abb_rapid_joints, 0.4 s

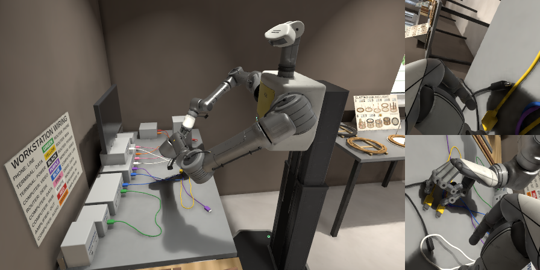R joints 15 88 -46 129 71 -24 -43, 495 -361 152, 42 -7 -91, 16 99 0, 19, tips 15 26 134, 16 76 135, 7 47 80, -11 44 71. L joints 56 5 -70 74 99 -66 -120, 460 -220 37, 7 -54 -84, 99 13 0, 19, tips 15 -26 134, 17 -75 135, 7 -47 80, -11 -43 71. Torso joints 788. Base. Camera 403 925 776, -2 -91 -42, -100 2 1
T_ROB_R: MoveAbsJ [15.4,87.6,-46.1,128.9,71.3,-23.7,-42.9], vmax, fine, tool0;
T_ROB_R: g_MoveTo 18.8;
T_ROB_R: Set_thumb [14.6,26.3,134.3];
T_ROB_R: Set_index [16.1,75.9,135.4];
T_ROB_R: Set_middle [6.7,46.7,79.7];
T_ROB_R: Set_ring [-10.9,43.8,71.3];
T_ROB_L: MoveAbsJ [55.8,5.0,-69.8,73.6,99.0,-66.5,-120.2], vmax, fine, tool0;
T_ROB_L: g_MoveTo 19.1;
T_ROB_L: Set_thumb [14.5,-26.1,134.1];
T_ROB_L: Set_index [16.5,-75.4,135.3];
T_ROB_L: Set_middle [7.1,-47.2,80.1];
T_ROB_L: Set_ring [-10.7,-43.2,71.1];
Set_torso [788.0];
Set_base [0.0,0.0,0.0];

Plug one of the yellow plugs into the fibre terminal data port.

T_ROB_R: g_MoveTo 19.0;
T_ROB_R: Set_thumb [14.4,26.5,134.2];
T_ROB_R: Set_index [15.9,75.3,135.3];
T_ROB_R: Set_middle [6.5,47.0,80.1];
T_ROB_R: Set_ring [-10.9,44.1,70.5];
T_ROB_L: MoveAbsJ [54.5,3.5,-70.2,70.0,98.3,-66.1,-123.0], vmax, fine, tool0;
T_ROB_L: g_MoveTo 18.6;
T_ROB_L: Set_thumb [14.6,-26.1,134.1];
T_ROB_L: Set_index [16.4,-75.0,135.2];
T_ROB_L: Set_middle [6.3,-46.7,79.4];
T_ROB_L: Set_ring [-10.8,-43.4,70.7];
Set_base [0.0,-0.2,0.0];
